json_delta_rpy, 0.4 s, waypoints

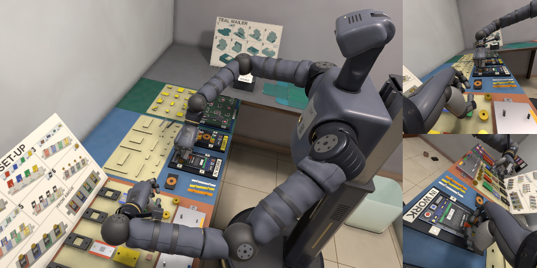R 498 53 9, -1 2 -100, 7 100 1, 5, tips 18 33 106, 18 62 108, 6 43 74, -10 41 65, -22 38 59. L 520 309 69, -34 -53 -78, -43 82 -38, 4, tips 18 -34 107, 18 -61 108, 6 -43 73, -10 -40 66, -21 -39 59. Base. Camera 330 800 790, 13 -75 -65, -96 -25 10

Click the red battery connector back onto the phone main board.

{"right": {"position": {"x": -0.2, "y": -0.5, "z": 6.4}, "rotation": {"roll": -0.1, "pitch": 0.0, "yaw": 0.0}, "index": {"index_x": -0.1, "index_y": -0.3, "index_z": -0.2}, "middle": {"middle_x": -0.1, "middle_y": 0.2, "middle_z": 0.3}, "ring": {"ring_x": 0.0, "ring_y": -1.0, "ring_z": 0.9}, "little": {"little_x": 0.1, "little_y": 1.0, "little_z": 0.9}}, "left": {"position": {"x": -0.1, "y": 0.0, "z": 0.1}, "thumb": {"thumb_x": 0.0, "thumb_y": 0.0, "thumb_z": -0.1}, "index": {"index_x": -0.2, "index_y": 0.3, "index_z": -0.1}, "middle": {"middle_x": -0.4, "middle_y": -0.5, "middle_z": -0.6}, "ring": {"ring_x": 0.0, "ring_y": 0.3, "ring_z": -0.3}, "little": {"little_x": 0.1, "little_y": -0.3, "little_z": -0.4}}}
